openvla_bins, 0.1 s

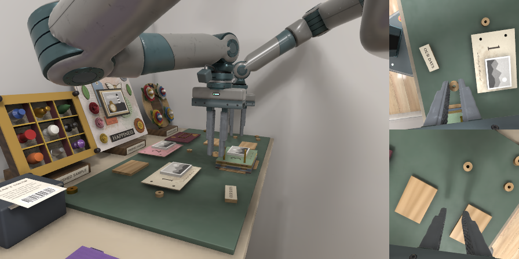R 177 14 1024, -3 98 21, 100 3 0, 32. L 57 57 639, -3 98 21, -93 -10 34, 19. Base. Camera 295, 3 -98 -22

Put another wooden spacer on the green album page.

131 127 145 128 122 127 65 134 125 145 128 128 128 26 128 128 128
